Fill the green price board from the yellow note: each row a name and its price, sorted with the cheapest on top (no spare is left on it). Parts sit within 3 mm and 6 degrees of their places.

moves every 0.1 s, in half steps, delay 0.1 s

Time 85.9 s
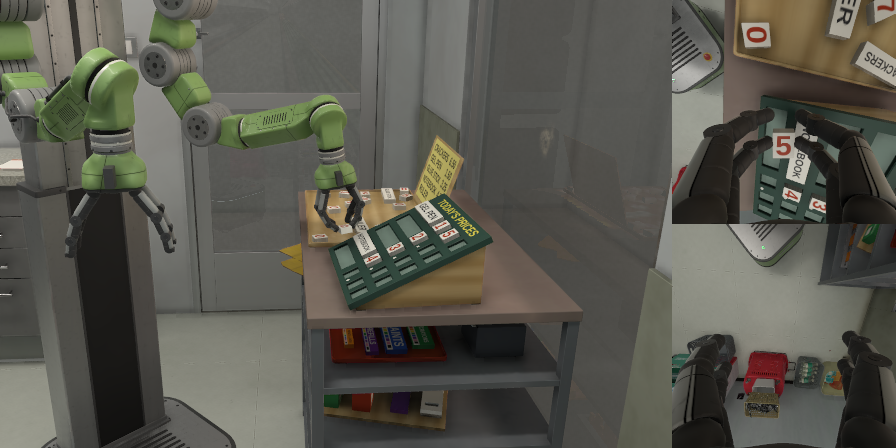C519 R414588487500600500599500517126t518426647i518574647m482574647r482426647e364546541 L502618603517598505597483519022t518519646i518481646m482480646r482520647e421566631

L504498426518568485500
L504498424520568485500m500505499
L504498426522568485500
L504500426526568485500
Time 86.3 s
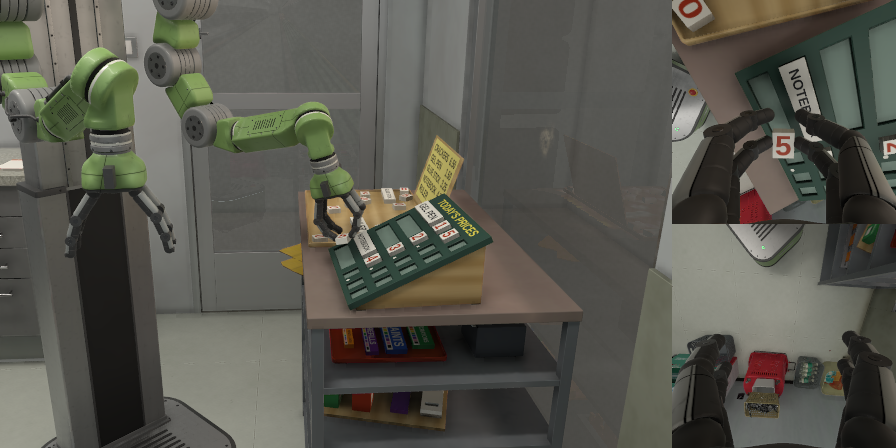C519 R414588487500600500599500517126t518426647i518574647m482574647r482426647e364546541 L504618588529595506591474469022t518519646i518481646m482480646r482520646e422566628

L506502426526566485500m500506499
L506504426528566485500
L506504426532564485500
L506504426534562487500r500495499
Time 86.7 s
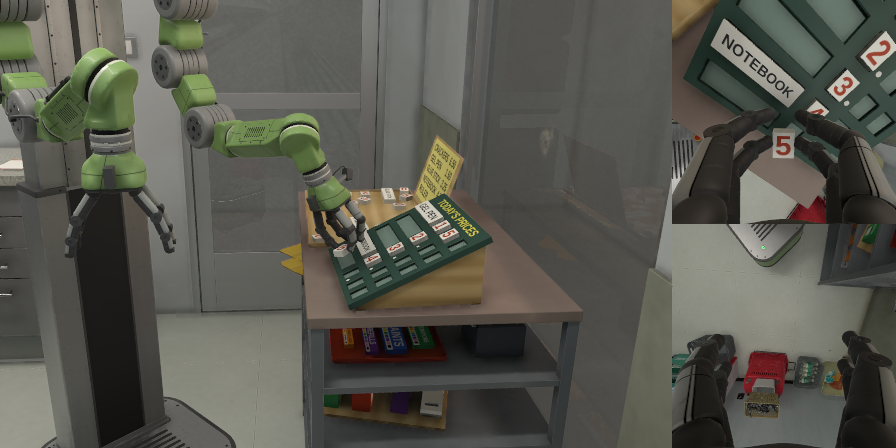C519 R414588487500600500599500517126t518426647i518574647m482574647r482426647e364546541 L505618572542590507563476426022t518519646i518481646m482480647r482520646e424565622

L506506428534560487500
L508510436530552489500
L510516448524540491500
L513522468514524496500m500506498r500494498
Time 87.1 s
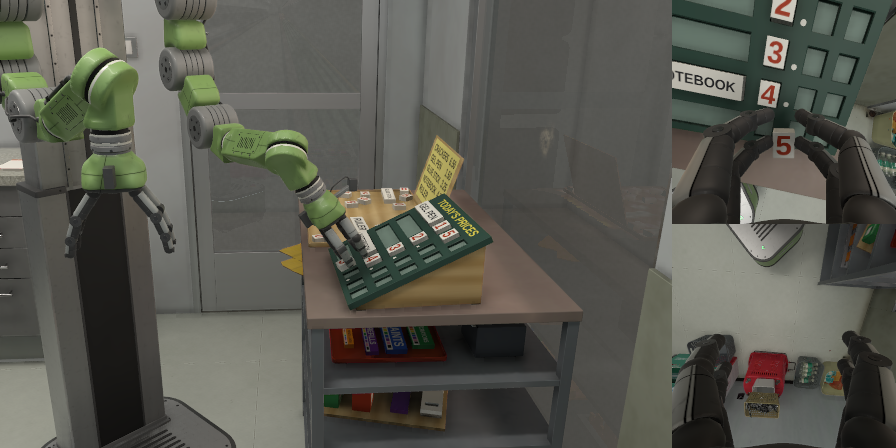C519 R414588486500600500599500517126t518426647i518574647m482574647r482426647e364546541 L507620557553584508525494403022t518519646i518481646m482480647r482520647e427564614

L514528486506512498500
L510520498
hold
Lr500494498
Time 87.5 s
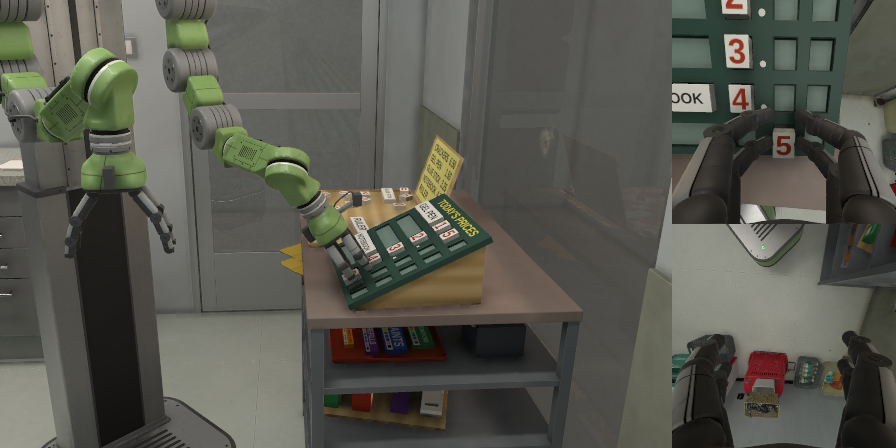C519 R414588486500600500599500517126t518426647i518574647m482574647r482426647e364546542 L510625552556583508514501401022t518519646i518481646m482481647r482520647e430563610

Lr500493498
hold
L500500502
L502504504
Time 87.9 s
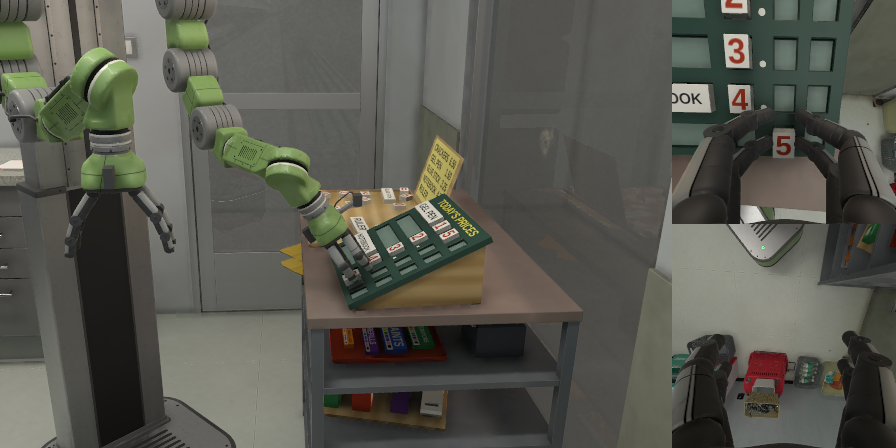C519 R414588487500600500599500517126t518426647i518574647m482574647r482426647e364546541 L510625552556583508514500401022t518519646i518481646m482480647r482520647e430563610

L504508504
L504508504
L504508504
hold
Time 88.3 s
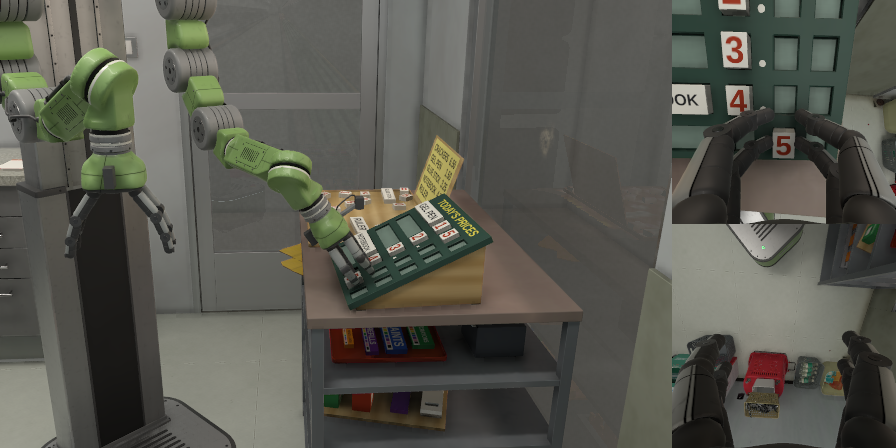C519 R414588486500600500599500517126t518426647i518574647m482574647r482426647e364546541 L511627553556583508514500401022t518519646i518481646m482480647r482520647e430564610

hold
Lt500503500i500496500m500503498r500496498
Lt500505500i500494500m500500498r500499498
Lr500499499
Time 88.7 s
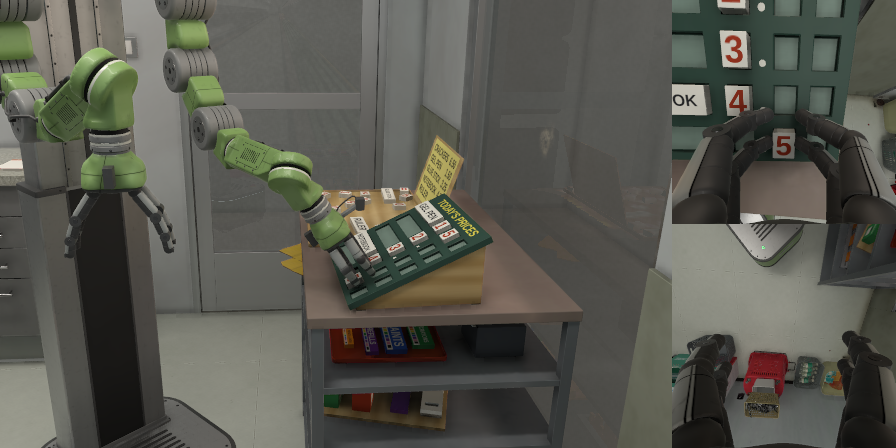C519 R414588486500600500599500517126t518426647i518574647m482574647r482426647e364546541 L511627553556583508514500401025t518521646i518480646m482480646r482520646e431564610

Lm500499499r500500499
Lt500503500i500497500m500497500r500502500
L498496500m500496500r500503500
L496492500m500496501r500504500
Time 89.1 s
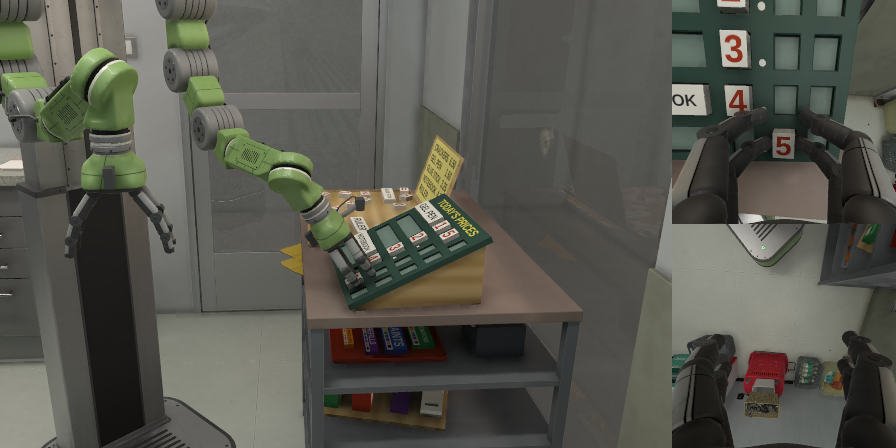C519 R414588486500600500599500517126t518426647i518574647m482574647r482426647e364546541 L511627553556583508514500401034t518525646i518475646m482478645r482522645e431564610

L492482498m500497501r500504501
L488472504r500502501
L489466528498498502500t500495499i500507499m500506499r500494499
L492464558496494506500t500499500i500501500m500500501r500499500
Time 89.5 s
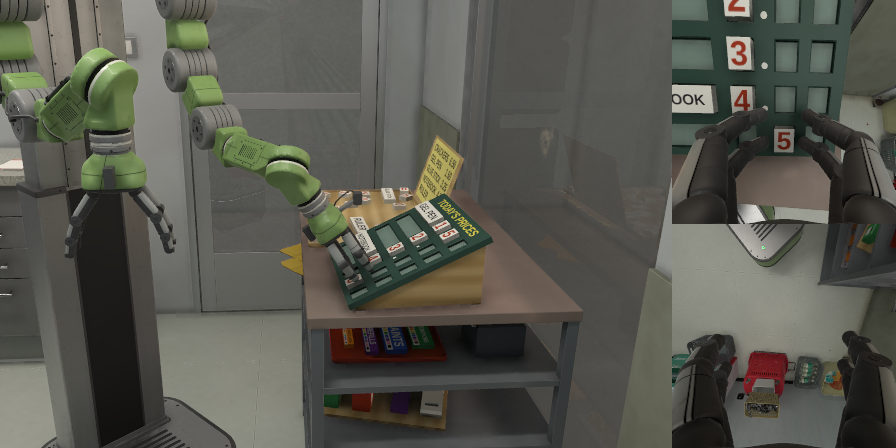C519 R414588486500600500599500517126t518426647i518574647m482574647r482426647e364546542 L510623553556583507514500401036t518526646i518474646m482475646r482525646e430564610

L499470588492490510500t500494499i500509498m500509498r500491498
L505476606490488514500t500501501i500498501m500498501r500503501
L508482614491486518500
L510482614491484518500t500503501m500495501
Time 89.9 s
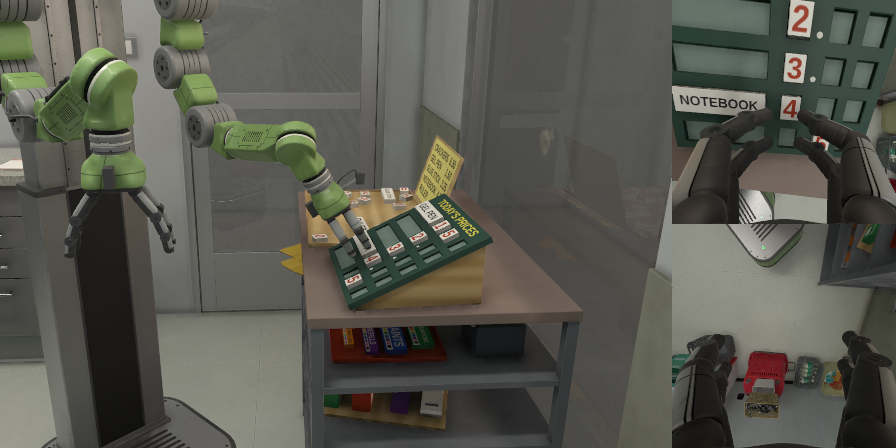C519 R414588487500600500599500517126t518426647i518574647m482574647r482426647e364546541 L510618571548587506520495402028t518523646i518478646m482479646r482521646e425565621

L512484614493484516500
L514486616493484516500i500499500e491486528
L514488614493482518500
L516490614493482518500
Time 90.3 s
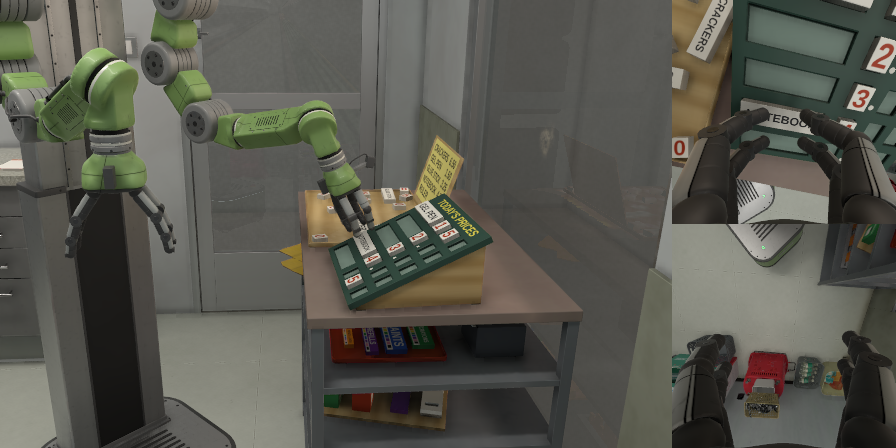C519 R414588487500600500599500517126t518426647i518574647m482574647r482426647e364546541 L512615594536593504532492405033t518525647i518475647m482475647r482525647e422563629

L520494613495484518500
L524496615495484518500
L528500613495482518500
L531504611495482518500
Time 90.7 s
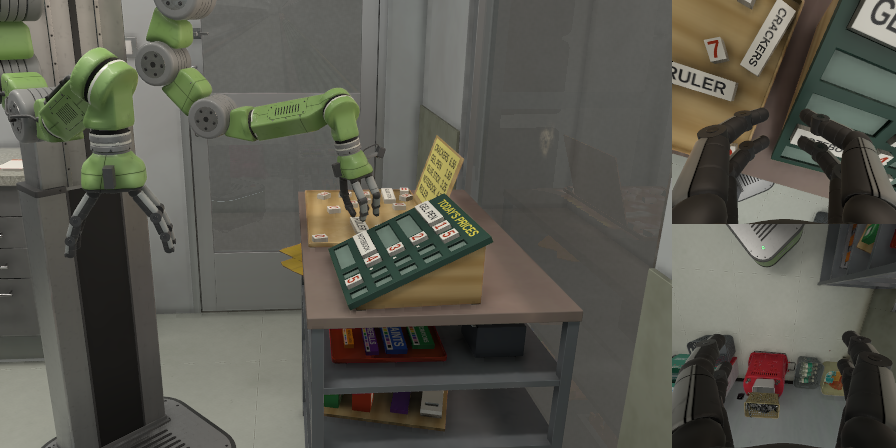C519 R414588487500600500599500517126t518426647i518574647m482574647r482426647e364546541 L516614618524597502544492410034t518525647i518475647m482475647r482525647e425561632

L535510609497484518500
L541516607498484516500
L545524601498482516500
L549532593498482516500
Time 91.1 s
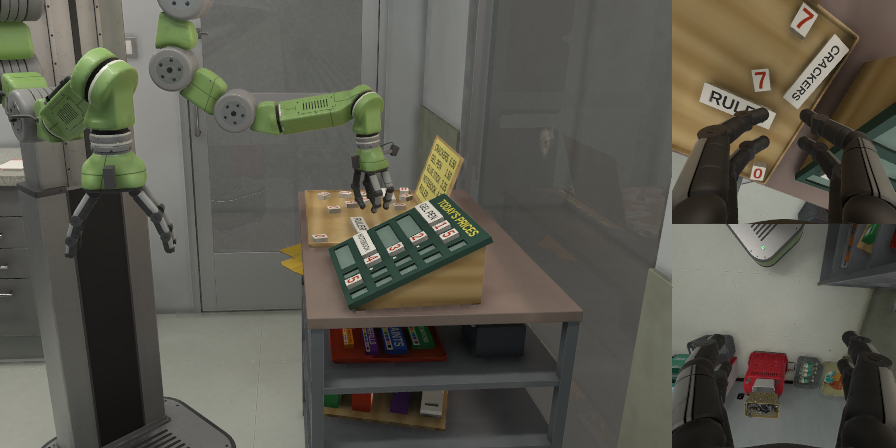C519 R414588487500600500599500517126t518426647i518574647m482574647r482426647e364546541 L524617640511599501555495416034t518525647i518475647m482475647r482525647e438558635

L548538577498486514500
L542542559498490512500
L527542535500494506500
L512538516
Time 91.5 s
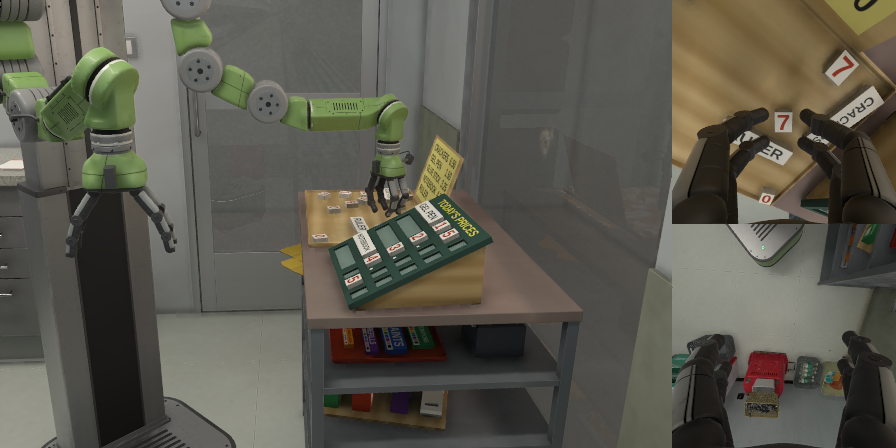C519 R414588487500600500599500517126t518426647i518574647m482574647r482426647e364546541 L533626654500600499563500422034t518525647i518475647m482475647r482525647e455553642

L502524500
hold
L498498498
L496498500500500500500
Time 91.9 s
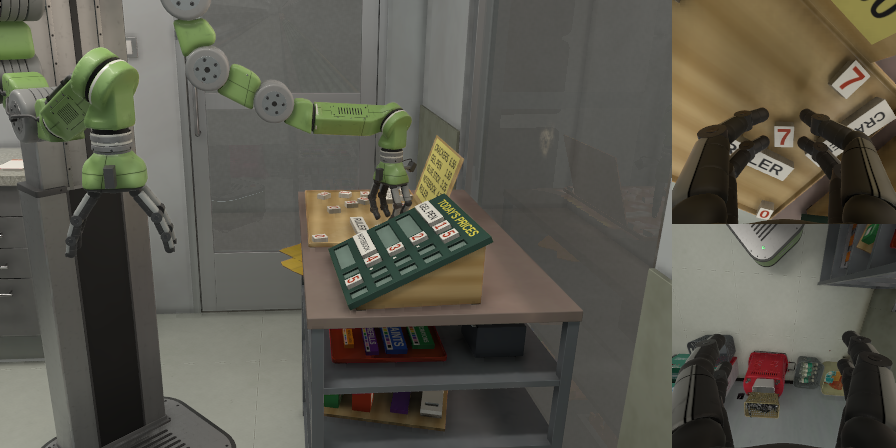C519 R414588487500600500599500517126t518426647i518574647m482574647r482426647e364546541 L534630655500600500563500422034t518525647i518475647m482475647r482525647e459553643

L498498500
hold
L498502500
L498516500
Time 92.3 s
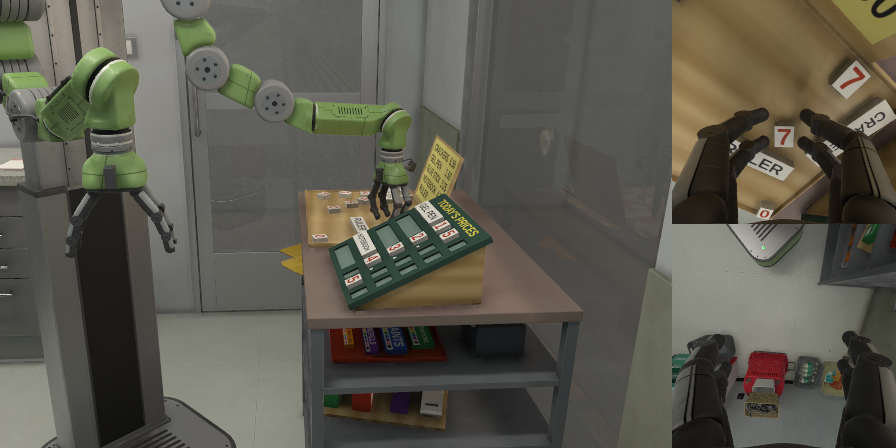C519 R414588487500600500599500517126t518426647i518574647m482574647r482426647e364546541 L534630655500600500563500422034t518525647i518475647m482475647r482525647e459553643

L496528498t500497500i500503500m500503500r500497500
L496524498t500495500i500505500m500505500r500495500
L498512500t500495500i500505500r500495500
Lt500496498i500506498m500506498r500494498
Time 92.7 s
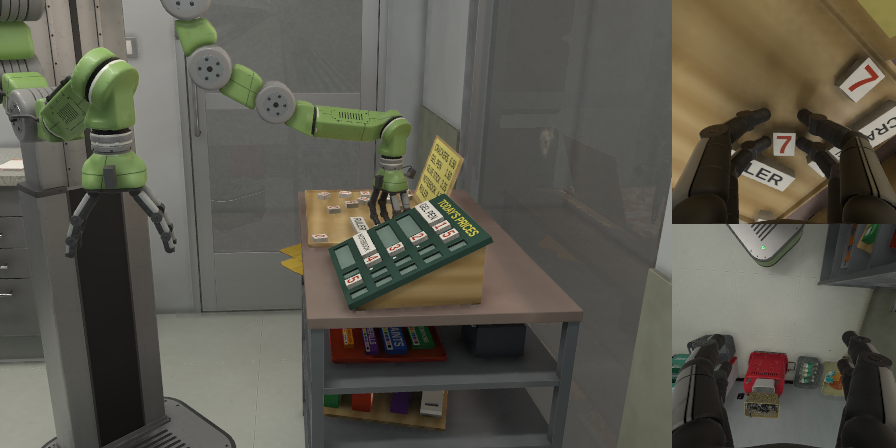C519 R414588487500600500599500517126t518426647i518574647m482574647r482426647e364546541 L534635655500600500563500422027t518521647i518478647m482478647r482522647e460554643

L496496500t500488496i500518494m500517494r500483494
L496488500t500500501i500501500m500502500r500499500
L496476500t500503502i500496502m500501501
L498460500t500506502
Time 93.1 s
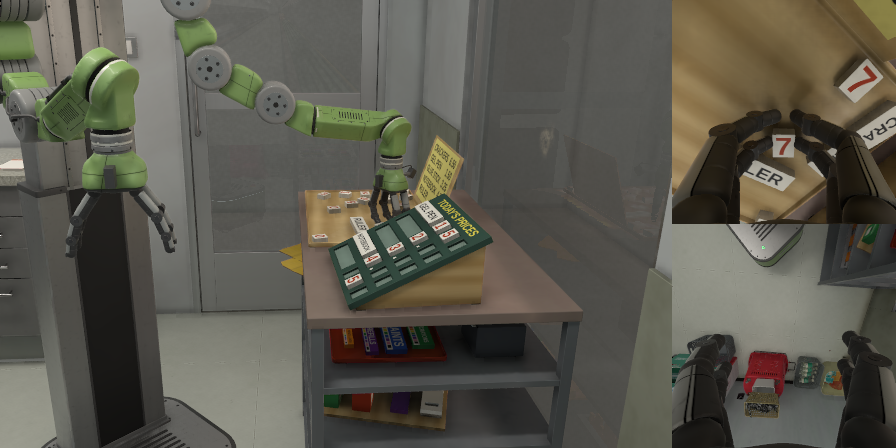C519 R414588487500600500599500517126t518426647i518574647m482574647r482426647e364546541 L534634655500600500563500422012t518515646i518487645m482480646r482520646e460554643

L498454500
L498466500r500498500
hold
Lm500503500
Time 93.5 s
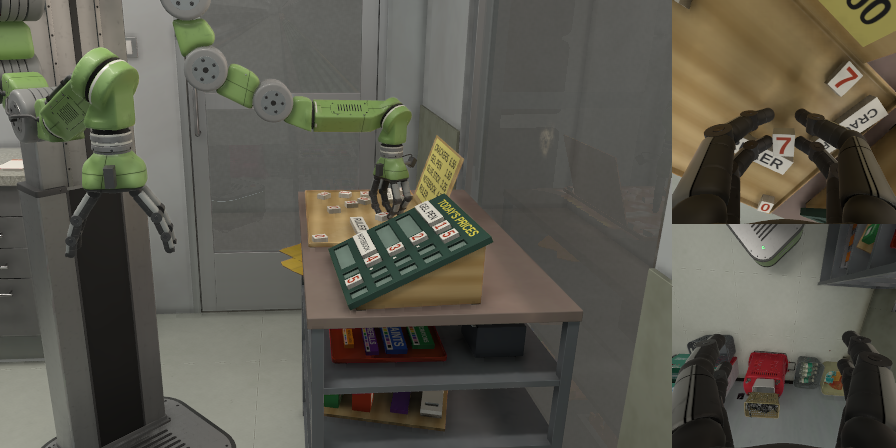C519 R414588487500600500599500517126t518426647i518574647m482574647r482426647e364546541 L534627655500600500563500422022t518519647i518481647m482480647r482521647e458553643

Lr500497500
Lm500503499
hold
hold
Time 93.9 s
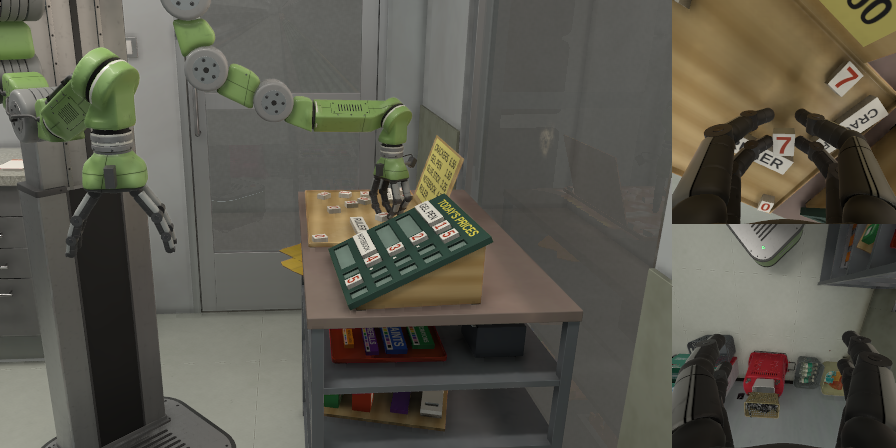C519 R414588487500600500599500517126t518426647i518574647m482574647r482426647e364546541 L534627655500600500563500422022t518519647i518481647m482480647r482521648e458553643

Lm500503499r500496499
L496494496r500496498
L489478480500502498500
L481460463500504496500r500496498
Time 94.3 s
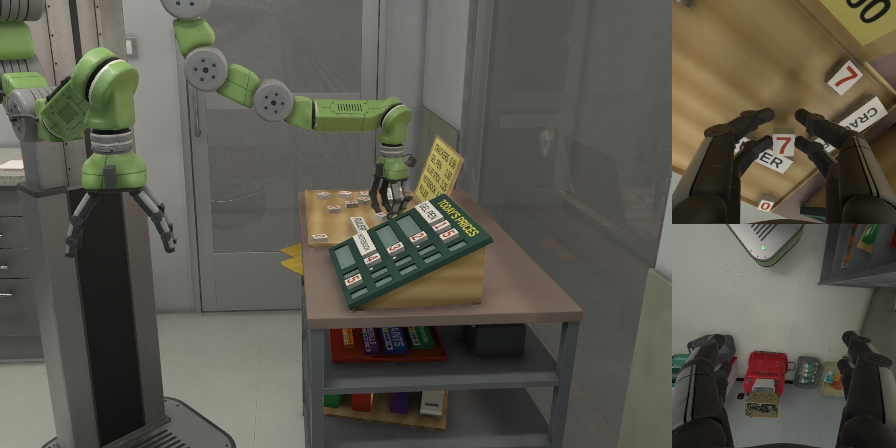C519 R414588487500600500599500517126t518426647i518574647m482574647r482426647e364546541 L534626655500600500563500422022t518519647i518481647m482480647r482520647e458553643

L474446439502510492500
L472442421502514490500m500504498
L471446405504516490500r500496499
L475454399504516490500
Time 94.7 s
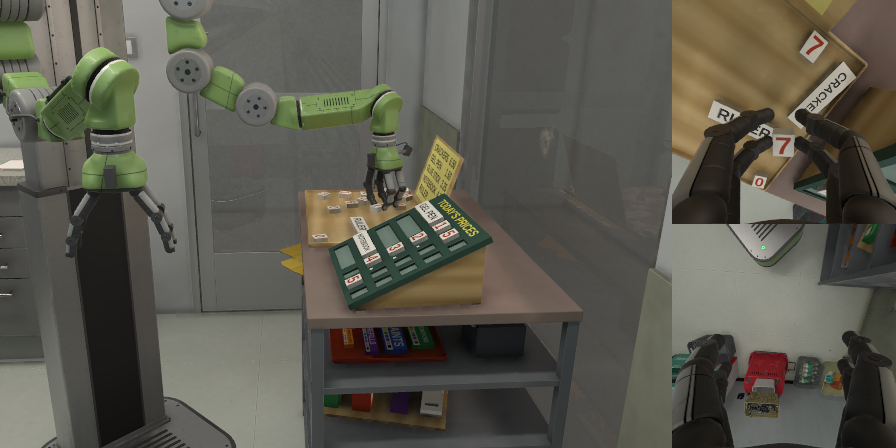C519 R414588487500600500599500517126t518426647i518574647m482574647r482426647e364546541 L529616642506600501557497418022t518519647i518481647m482480647r482520647e449554638

L479464395502518490500
L481472393502518488500m500505499
L481480391504518488500r500495499
L483484390504516490500
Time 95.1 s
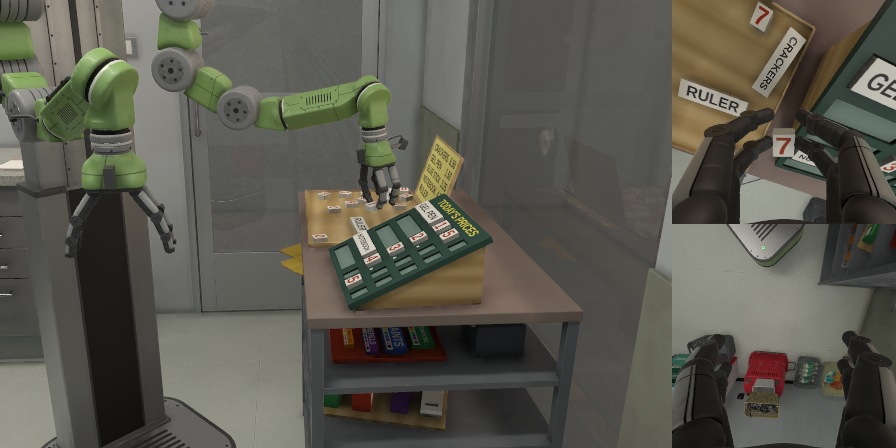C519 R414588487500600500599500517126t518426647i518574647m482574647r482426647e364546541 L525609620515599503546495411022t518519647i518481647m482480646r482520647e441556631

L483492388504516490500
L486496386504518488500
L487502388504518488500
L489504388504516488500
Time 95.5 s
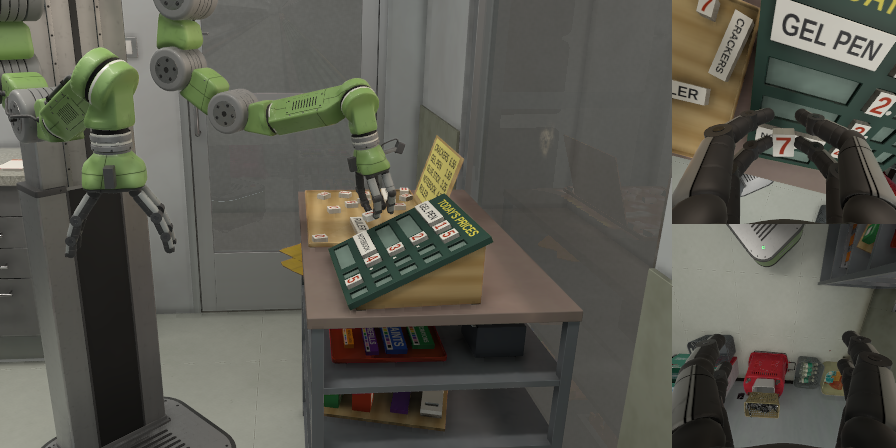C519 R414588487500600500599500517126t518426647i518574647m482574647r482426647e364546541 L523607597523597504535496406022t518519647i518481647m482480647r482520647e438557625

L489510390504516490500
L491514390506518490500m500506499
L493518390506518488500
L495522394506516488500r500494498
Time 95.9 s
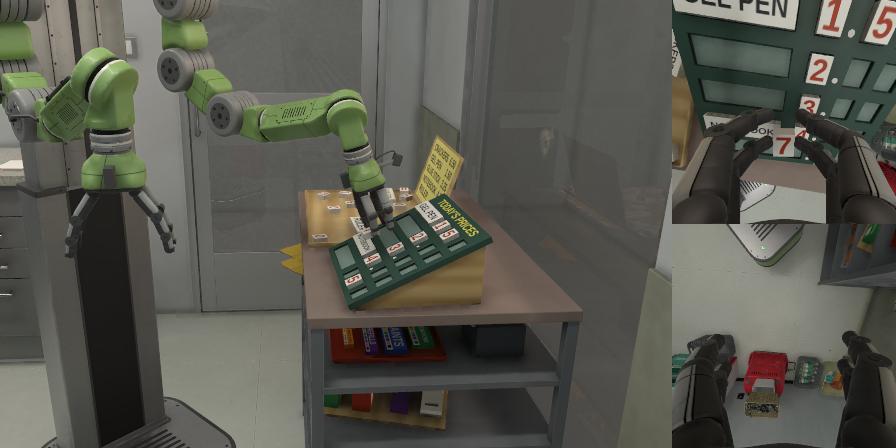C519 R414588487500600500599500517126t518426647i518574647m482574647r482426647e364546541 L521610574531595505523498403022t518519647i518481647m482480647r482520647e439557616

L497528408504514490500
L500532426504510492500
L507536456m500506498
L511532482500502498500
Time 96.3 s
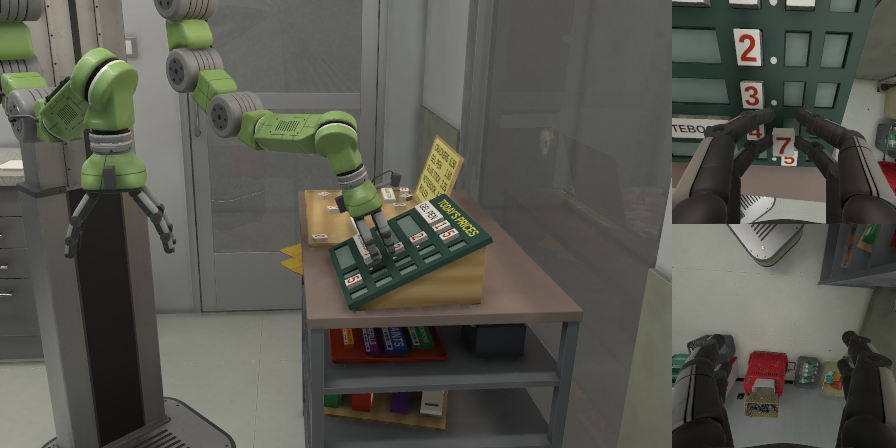C519 R414588486500600500599500517126t518426647i518574647m482574647r482426647e364546542 L521616555537593507515501401022t518519647i518481647m482480647r482520647e442556606

L510522500498502500500
hold
hold
L498498502
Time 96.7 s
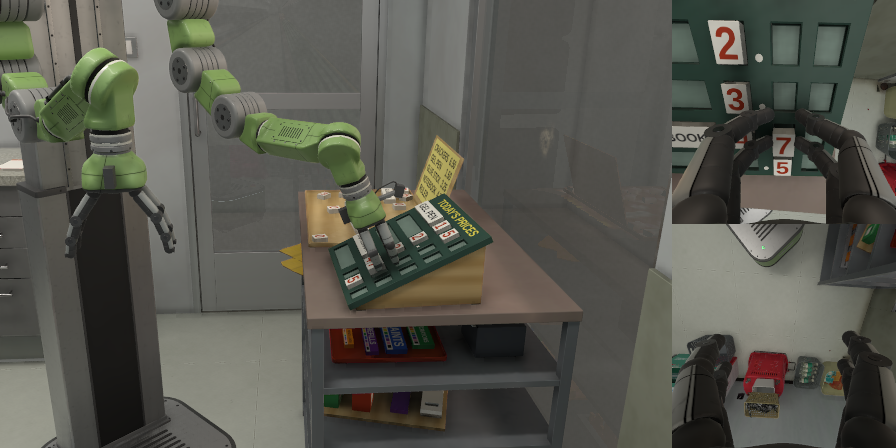C519 R414588487500600500599500517126t518426647i518574647m482574647r482426647e364546542 L523620554537593506514501401022t518519647i518481647m482480647r482520647e444556604

hold
Lm500506497r500494498
L502502502502500498500
L504506504
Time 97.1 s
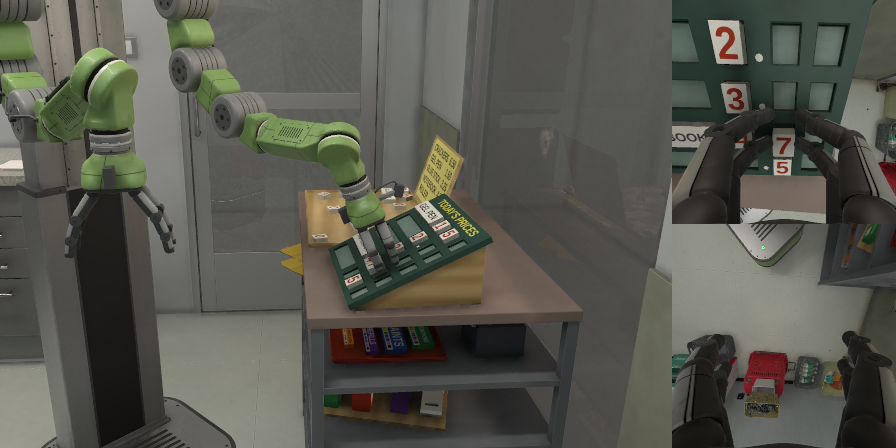C519 R414588486500600500599500517126t518426647i518574647m482574647r482426647e364546542 L523620554537593506514500401022t518519647i518481647m482480646r482520647e444556604

L504508504
L502506502
L502502502500500498500m500507499r500493498
L500500502
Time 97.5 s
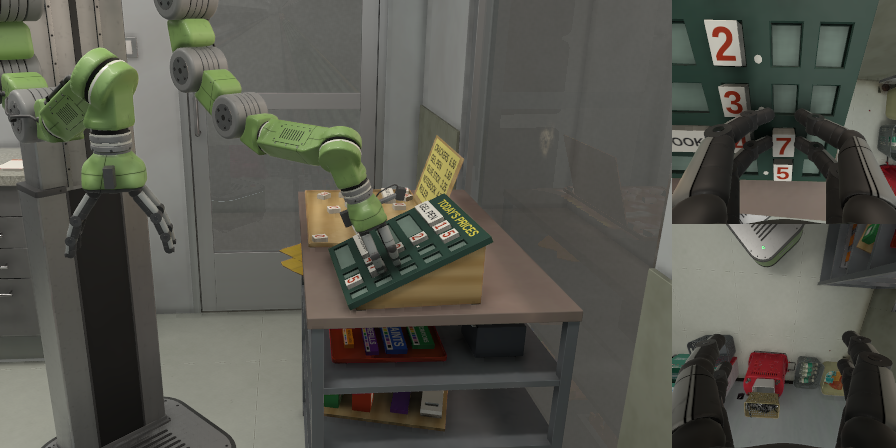C519 R414588487500600500599500517126t518426647i518574647m482574647r482426647e364546542 L524622554538592506514501401022t518519647i518481647m482480646r482520647e444556604

hold
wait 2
Lt500501500i500499500r500494498
Lt500506500i500494500m500501498r500499498
Lt500507500i500493500m500500498r500500499
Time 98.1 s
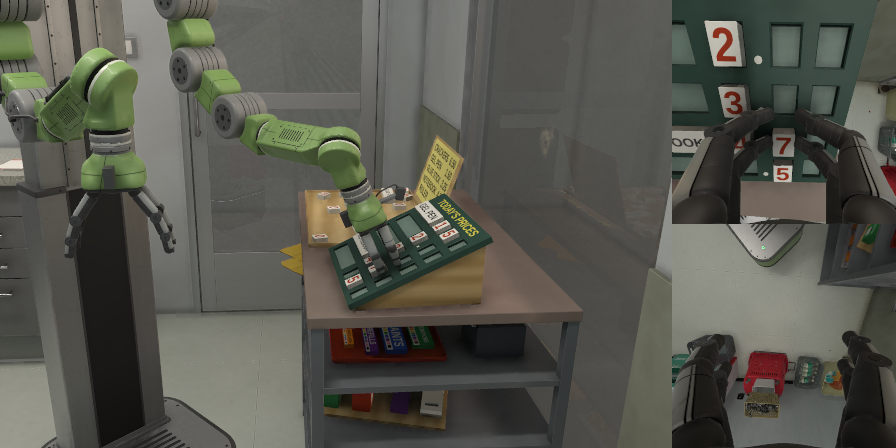C519 R414588487500600500599500517126t518426647i518574647m482574647r482426647e364546541 L524622554539592506514501401022t518519646i518481647m482480647r482520647e444556604

Lt500507500i500492500r500500499
Li500495500m500500499
L498498502t500505500i500494500m500497500r500503500
L496496500m500496501r500504500
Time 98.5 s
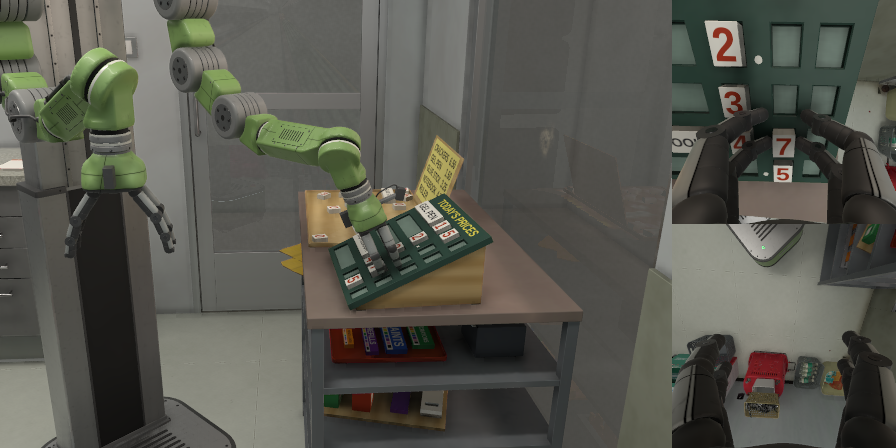C519 R414588487500600500599500517126t518426647i518574647m482574647r482426647e364546542 L524622555539592507514501401036t518526646i518474646m482479645r482521646e444556604

L494486500t500502500i500499500m500496501r500504500
L488474500i500499500m500494501r500506500
L483468517498494502500i500501500r500505501
L477470545494486502500
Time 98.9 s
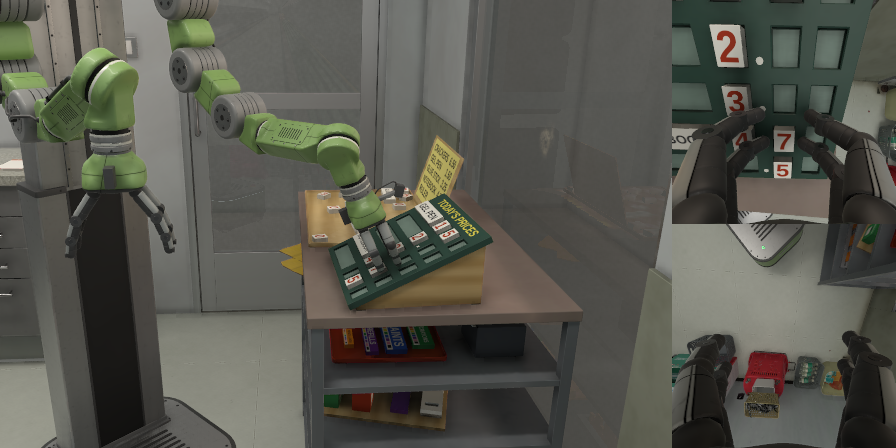C519 R414588486500600500599500517126t518426647i518574647m482574647r482426647e364546542 L523619554539592506514501401042t518529646i518471646m482475646r482526646e443556604

L478476577488474504500
L479486603484462508500
L482492617482452511500
L482496621480448513500
